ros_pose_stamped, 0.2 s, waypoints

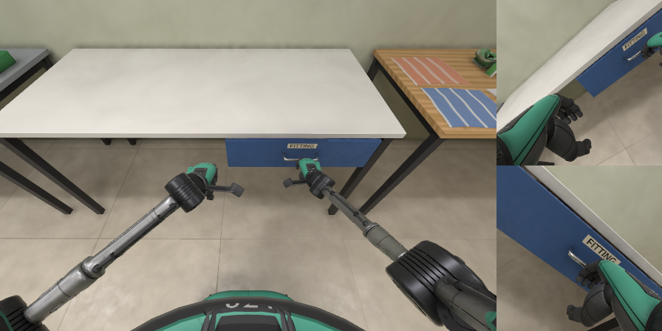R 597 -212 665, 29 0 -96, 96 0 29, 46, tips 15 16 124, 21 78 125, 4 77 125, -12 78 122, -28 80 109. L 437 111 819, 10 0 -99, -99 0 -10, 44, tips 15 -18 124, 21 -76 125, 4 -77 125, -12 -77 122, -28 -79 110. Base. Head 0 49. Camera 104 0 1360, 61 0 -79, 0 -100 0
right_pose: {position: {x: 0.5975, y: -0.2124, z: 0.6650}, orientation: {x: 0.699, y: 0.700, z: 0.102, w: 0.104}}
right_gripper: {position: 0.0461}
right_thumb: {thumb_x: 0.0152, thumb_y: 0.0164, thumb_z: 0.1242}
right_index: {index_x: 0.0210, index_y: 0.0776, index_z: 0.1252}
right_middle: {middle_x: 0.0040, middle_y: 0.0774, middle_z: 0.1253}
right_ring: {ring_x: -0.0123, ring_y: 0.0781, ring_z: 0.1216}
right_little: {little_x: -0.0281, little_y: 0.0803, little_z: 0.1093}
left_pose: {position: {x: 0.4373, y: 0.1106, z: 0.8188}, orientation: {x: -0.705, y: 0.707, z: -0.037, w: 0.037}}
left_gripper: {position: 0.0441}
left_thumb: {thumb_x: 0.0150, thumb_y: -0.0175, thumb_z: 0.1240}
left_index: {index_x: 0.0206, index_y: -0.0763, index_z: 0.1253}
left_middle: {middle_x: 0.0039, middle_y: -0.0769, middle_z: 0.1248}
left_ring: {ring_x: -0.0125, ring_y: -0.0768, ring_z: 0.1217}
left_little: {little_x: -0.0276, little_y: -0.0791, little_z: 0.1097}
base: {forward: 0.0000, left: 0.0000, turn_left: 0.000}
head: {pan: 0.001, tilt: 0.850}

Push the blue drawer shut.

right_pose: {position: {x: 0.5995, y: -0.2124, z: 0.6646}, orientation: {x: 0.699, y: 0.701, z: 0.101, w: 0.103}}
right_gripper: {position: 0.0472}
right_thumb: {thumb_x: 0.0153, thumb_y: 0.0158, thumb_z: 0.1236}
right_index: {index_x: 0.0205, index_y: 0.0776, index_z: 0.1248}
right_middle: {middle_x: 0.0033, middle_y: 0.0795, middle_z: 0.1257}
right_little: {little_x: -0.0280, little_y: 0.0803, little_z: 0.1092}
left_pose: {position: {x: 0.4375, y: 0.1106, z: 0.8187}, orientation: {x: -0.705, y: 0.707, z: -0.037, w: 0.037}}
left_gripper: {position: 0.0444}
left_thumb: {thumb_x: 0.0149, thumb_y: -0.0176, thumb_z: 0.1240}
left_index: {index_x: 0.0207, index_y: -0.0772, index_z: 0.1259}
left_middle: {middle_x: 0.0039, middle_y: -0.0769, middle_z: 0.1247}
left_ring: {ring_x: -0.0126, ring_y: -0.0772, ring_z: 0.1217}
left_little: {little_x: -0.0276, little_y: -0.0793, little_z: 0.1097}
